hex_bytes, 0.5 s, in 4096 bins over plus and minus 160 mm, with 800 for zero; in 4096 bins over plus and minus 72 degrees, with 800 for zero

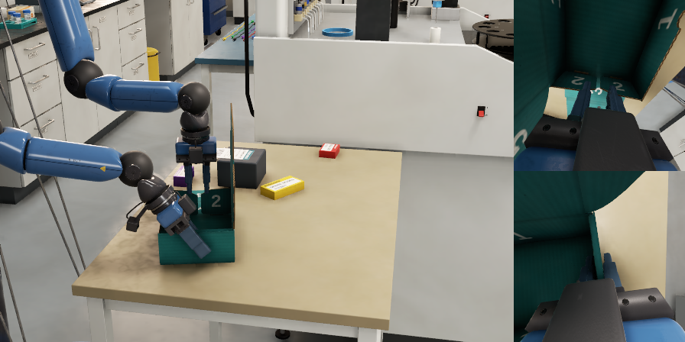R -122 709 1356, 60 79 -8, 6 -14 -99, 18. L -148 668 1594, 0 100 0, -100 0 -5, 30. Base. Camera 746, 0 37 93, 100 1 0

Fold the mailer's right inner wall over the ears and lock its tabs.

8008008007FC8017FFA71800800800800800800AB9800800800
